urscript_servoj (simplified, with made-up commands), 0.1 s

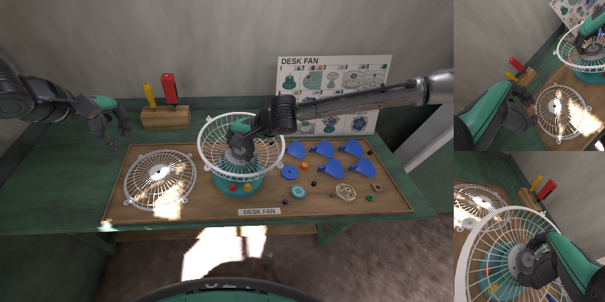R joints 102 36 -123 109 55 -36 59, 466 -41 975, 0 -2 -100, 81 58 -1, 56, tips 16 12 125, 24 82 125, 6 82 125, -10 41 59, -22 40 53. L joints 66 86 -67 133 65 -60 40, 410 253 1089, 0 0 -100, -98 22 0, 23, tips 15 -28 124, 24 -66 125, 7 -65 126, -10 -40 66, -21 -39 60. Torso joints 370. Base. Head 0 49. Camera 88 0 1424, 64 0 -77, 0 -100 0
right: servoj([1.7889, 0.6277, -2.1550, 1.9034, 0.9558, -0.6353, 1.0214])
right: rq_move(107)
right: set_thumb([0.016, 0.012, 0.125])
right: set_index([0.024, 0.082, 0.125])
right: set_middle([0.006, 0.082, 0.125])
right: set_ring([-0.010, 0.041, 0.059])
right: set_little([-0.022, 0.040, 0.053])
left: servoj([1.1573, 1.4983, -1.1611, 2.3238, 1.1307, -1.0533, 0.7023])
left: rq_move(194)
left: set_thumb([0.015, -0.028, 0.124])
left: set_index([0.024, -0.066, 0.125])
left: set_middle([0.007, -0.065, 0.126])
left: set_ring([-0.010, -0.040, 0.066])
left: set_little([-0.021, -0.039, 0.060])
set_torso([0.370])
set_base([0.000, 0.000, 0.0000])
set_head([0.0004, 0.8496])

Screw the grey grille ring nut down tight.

right: servoj([1.8640, 0.6006, -2.2634, 1.8382, 1.2701, -0.4085, 0.5686])
right: rq_move(126)
right: set_thumb([0.015, 0.017, 0.124])
right: set_index([0.023, 0.082, 0.125])
right: set_middle([0.006, 0.081, 0.125])
right: set_ring([-0.010, 0.040, 0.066])
right: set_little([-0.021, 0.039, 0.060])
left: servoj([1.1755, 1.4989, -1.1877, 2.3233, 1.1234, -1.0460, 0.7059])
left: rq_move(195)
left: set_middle([0.007, -0.065, 0.125])
left: set_ring([-0.010, -0.041, 0.066])
left: set_little([-0.021, -0.039, 0.059])
set_torso([0.373])
set_head([0.0006, 0.8486])
